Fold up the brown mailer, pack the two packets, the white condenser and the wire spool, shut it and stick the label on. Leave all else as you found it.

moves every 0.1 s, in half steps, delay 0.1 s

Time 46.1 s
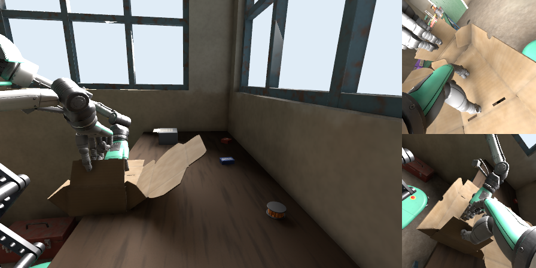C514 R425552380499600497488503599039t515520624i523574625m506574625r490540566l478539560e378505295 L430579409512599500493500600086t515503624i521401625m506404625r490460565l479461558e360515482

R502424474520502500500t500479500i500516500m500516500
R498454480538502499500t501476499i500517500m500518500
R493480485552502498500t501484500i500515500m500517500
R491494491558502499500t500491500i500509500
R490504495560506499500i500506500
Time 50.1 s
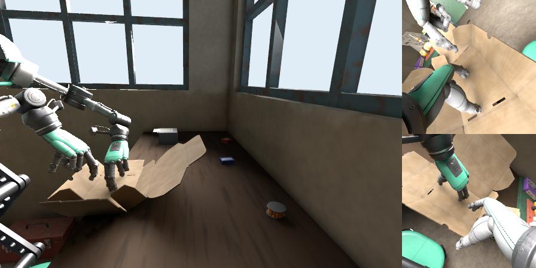C514 R408563382478597504597522515095t515492624i524602626m507601625r490540566l478539560e365525298 L430579409512599500493500600086t515503624i521401625m506404625r490460565l479461558e360515482

R502576500
R514542503
R532502505
R542482505
R544480506
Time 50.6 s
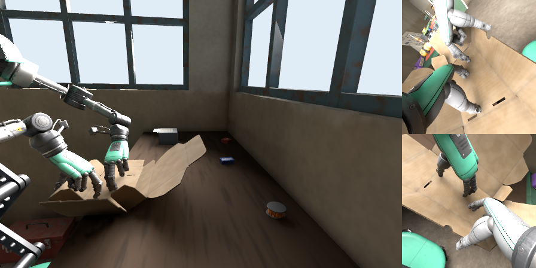C514 R410576383478597504597522514096t515491624i524602626m507601625r490540566l478539560e362529299 L430579409512599500493500600086t515503624i521401625m506404625r490460565l479461558e360515482

R546486506t500503501
R544494506e521488514
R526508502t500504501
R506522498t501505502
R492530499
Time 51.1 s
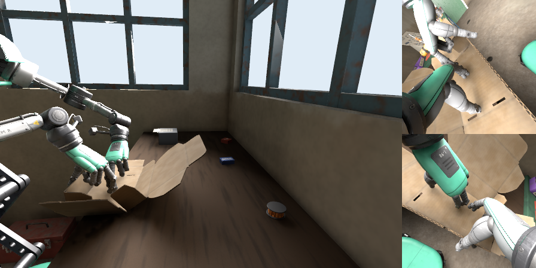C514 R420573384478597504597522514096t515489623i524602626m507601625r490540566l478539560e367526302 L430579409512599500493500600086t515503624i521401625m506404625r490460565l479461558e360515482

R490530497t501505502
R492530497
R494528498t500505501
R496520500
Rm500501501
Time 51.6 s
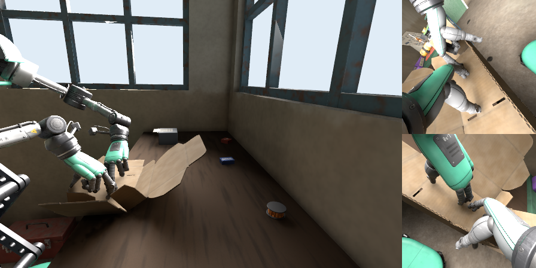C514 R418578384479598504597520514093t516493625i524602626m506601625r490540566l478539560e365528302 L430579409513599500493500600086t515503624i521401625m506404625r490460565l479461558e360515481

R496518498t499501500m500502501
Rt499500500
L496514506502500502500t501496501i502505501m500504501
Rt499499500 L495484514498494502500t501486501i502510501m500509500r500500499l500500499
Rm500503502 L492452525494484503500t502474500i501516501m500514499r500500497l501499498
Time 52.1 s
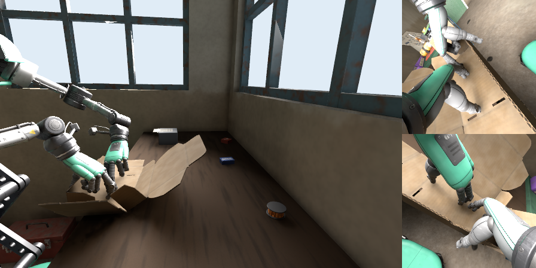C514 R418579384481598504597519514092t515494624i524602626m506601624r490540566l478539560e365528302 L430579409512599500493500600085t514502625i522401625m506404625r490460565l479461558e360515482

L486434547483468507500t502468498i500517501m500516499l501499497
Rt500501500m500504502 L475442566477456514500t502472495i500516499m500515498r500500497
L470456572475450516500t499511499i501498499m500501501r500500503l500501503e428470574
Rm500505501 L473464566475450516500t499515501i501499499m500502501r500500504
L473470560472450518500t498511502i501503500m500501502
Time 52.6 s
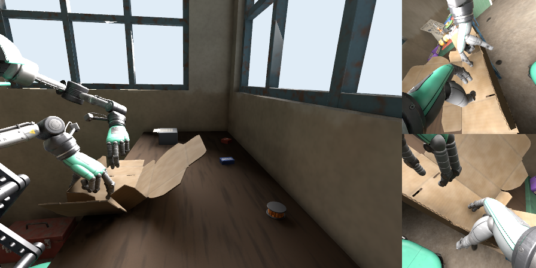C514 R418578384481598504597518514093t515492624i524602626m506600625r490540566l478539560e365528301 L424566421506599488463513592031t517469623i523423625m506424624r490460562l479460556e347510497

L476474554472450518500t500490499i500508500m500504500r500500501l500499500
Rm500506501 L474480546473450516500t500498500i500501500m500501500l500499500
L475484540475450516500t500499500i500501500m500501500
Rm500507501 L475490534475450516500t500504500i500501500l500500501
L484496523481464512500
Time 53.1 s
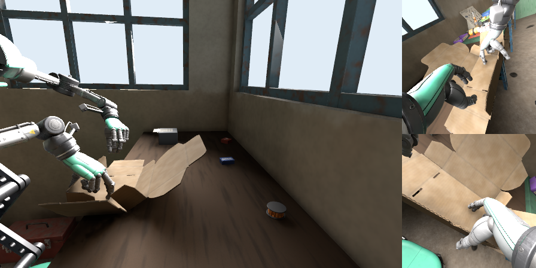C514 R418578384481598504597518514094t515492624i524602626m506600625r490540566l478539560e365528301 L416559434502594466425524562040t515479624i524423625m506425625r490460566l478460559e329501509

R496518498m500507500 L493502507491484507500t500501500
L502502500498496502500
Rt500501500m500507500
hold
R502500500500500500500t501503500m500508500
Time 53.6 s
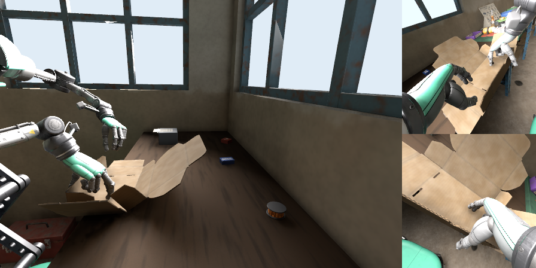C514 R418578384481598504597518514094t515492624i524602626m506601625r490540566l478539560e365528301 L414559436504591458415525546040t515481624i524426625m506425625r490460566l478461560e324497511

Rt501504501
hold
Rm500497500
R498502500t500501500m500495500
R498504500m500493501 L498500500500498500500
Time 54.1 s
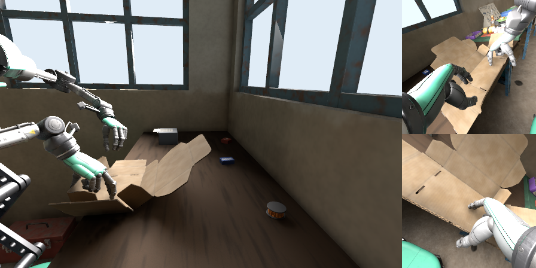C514 R419578384482598504598517514095t516496625i524602626m506609625r490540566l478539560e365528301 L414559436504591458415525546040t515481624i524426625m506425625r490460566l478461560e324497511

R494512500499500508500m500494501 L496502502496494502500
R490522499499500512500m500494501 L494502505492488505500
R488524499499500512500m500494501 L487504509487474511500
R488524497m500492502 L483506513481462512500
L479506508479458512500
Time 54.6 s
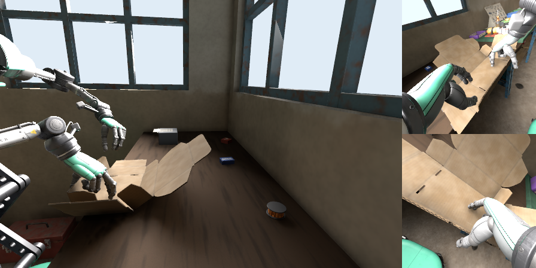C514 R419578384480598504597519514093t516496624i524602626m506607623r490540566l478539560e365528302 L413559437505589454410523536040t515481624i524426625m506425625r490460566l478461560e322495512

Rm501490503 L480510502479462512500e468506501
Rm501489503 L482512497481464512500
Rm501488503 L489534487483470511500
Rm500487504 L496554480487476507500
Rm500486504 L497548484494486503500
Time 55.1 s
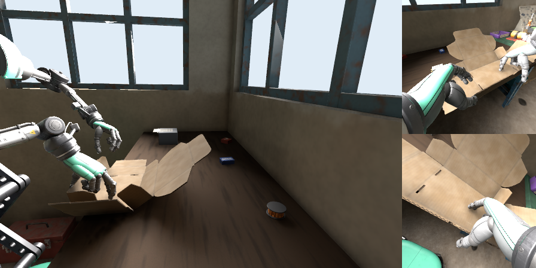C514 R419579384481598504597518514093t516496624i524602626m507607623r490540566l478539560e365529302 L408563437514581442401517501040t515481624i524426625m506425625r490460566l478461560e314498512

Rm500485504 L500522494
Rm500485504 L502504498500498500500
Rm500484503
Rm500484503
Rm500483503 L502500500
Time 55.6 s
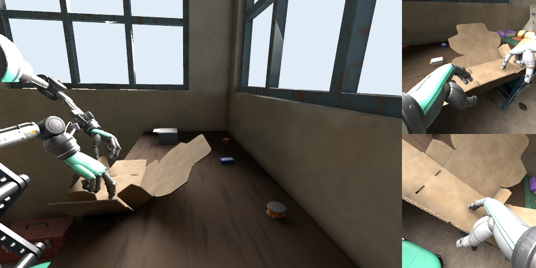C514 R419578384482598504597518514093t516496624i524602626m506605625r490540566l478539560e365529302 L408569435516579441401516494040t515481624i524426625m506425625r490460566l478461560e312507509

L520500500
Rm500482503 L544498498500502500500
L561494493498506500500
Rm500481502 L563492489500508500500
Rm500481502 L558492479500510500500
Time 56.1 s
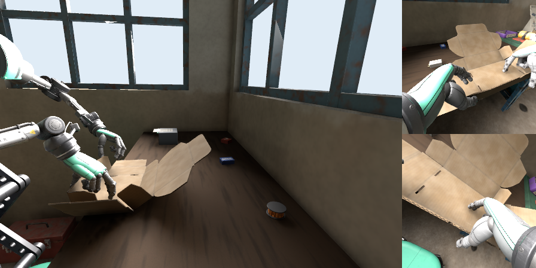C514 R419578384482598504597518514092t516496624i524602626m507605625r490540566l478539560e365528302 L415568434515579440401516496041t515482624i524426625m506425625r490460566l478461560e318508508

Rt499497500m500481502 L549494464500512500500
Rt499496500 L538494453500512500500t501498500
L526496446502510500500t501497500
Rm499488502 L511498441500510500500
Rm499491502 L495502439500510500500
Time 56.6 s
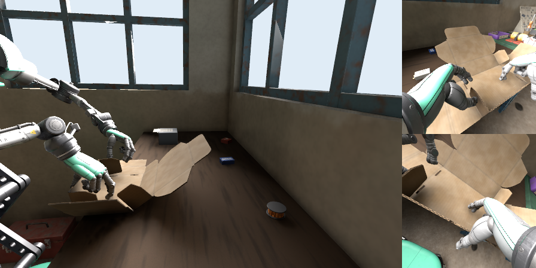C514 R419579384481598504597518514092t515491624i524602626m507596625r490540566l478539560e365529302 L426567425509579439401515506042t514482625i524426625m506425625r490460566l478461560e332511504

Rm499493502 L480504444500512500500t502498500
Rt501501500m499495502 L472506450500512500500
Rm499496503 L479506466
Rm499497503 L491502485
Rm499498503 L515476507500500500500t501501500
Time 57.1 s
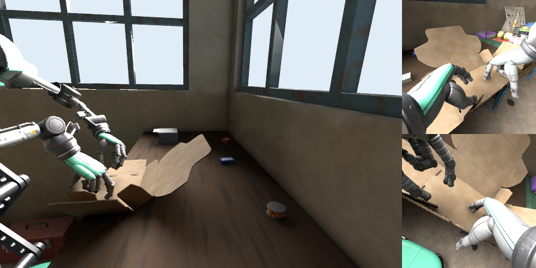C514 R419578384481598504597519514092t515491624i524602626m506595626r490540566l478539560e365528302 L422568411503579438402515515038t515479624i524426625m506425625r490460566l478461560e335515500

Rt500501501m499500502 L538448525
Rm499501502 L550444548494494503500t501502500
Rm499502501 L549462568487484509500t500502500
Rt500503501m499503501 L551486582481476512500t499501500
Rm499503501 L559502591477470516500
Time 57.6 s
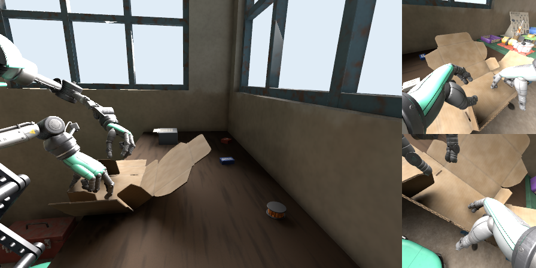C514 R418578384481598504597519514093t515491624i524602626m506597626r490540566l478539560e365528302 L429558420504576435401513509040t516480624i524426625m506425625r490460566l478461560e337509503

Rm500504501 L565510592474466518500
Rm500504501 L569512586472464520500
Rm500505501 L574514576470462520500
Rm500506501 L579514567470460520500
Rt501501500 L580516553470458520500
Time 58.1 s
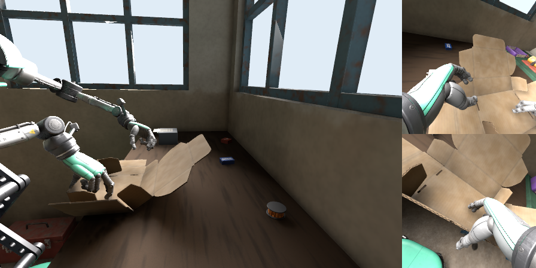C514 R418578384480598504597519514093t515492624i524602626m506598625r490540566l478539560e365529302 L446558441515560421402496479040t515481624i524426625m506425625r490460566l478461560e338509502

Rm500507501 L583514539470460522500
Rm500508501 L581514519472462520500
L576512498474462520500
Rm500509501 L559510461483474513500
Rm500510501 L540502427494488505500
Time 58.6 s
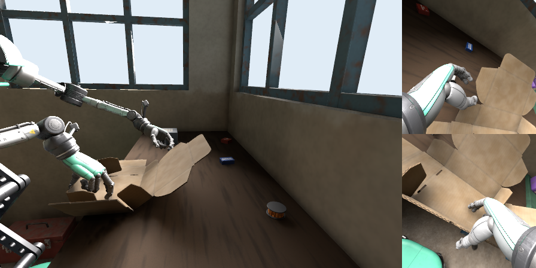C514 R418578384480598504597519514092t515493624i524602626m506598625r490540566l478539560e365529302 L466560449534542416418470452040t515480624i524426625m506425625r490460566l478461560e349513494

Rt500499500m500511501 L500480430500498498500
L463454461505500490500
Rm500512501 L437442485507500487500
Rm500513500 L427444488507500485500
Rt500501500m500513500 L421456488507502483500
